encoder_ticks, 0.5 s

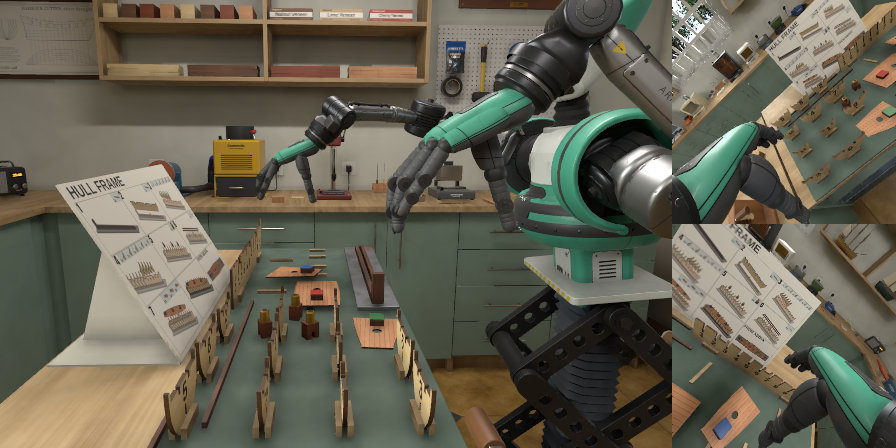R joints 120 28 -104 84 77 -62 54, 634 -57 194, 8 0 -100, 99 14 8, 96, tips 15 -12 123, 21 106 124, 4 106 125, -13 107 122, -28 104 102. L joints -27 70 77 117 86 -97 7, 354 479 245, 0 0 -100, -100 0 0, 96, tips 15 12 123, 21 -106 124, 4 -106 125, -13 -107 122, -28 -104 102. Torso joints 241. Base. Camera 442 970 335, 8 -98 -19, -100 -8 1
3412,2366,864,3005,2924,1338,2662,96,15,-12,123,21,106,124,4,106,125,-13,107,122,-28,104,102,1744,2842,2920,3376,3030,946,2128,96,15,12,123,21,-106,124,4,-106,125,-13,-107,122,-28,-104,102,241,0,0,2048

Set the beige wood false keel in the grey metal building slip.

3411,2360,852,2998,2957,1298,2700,96,15,-12,123,21,106,124,4,106,125,-13,107,122,-28,104,102,1743,2840,2918,3377,3029,948,2128,96,15,12,123,21,-106,124,4,-106,125,-13,-107,122,-28,-104,102,242,0,0,2048
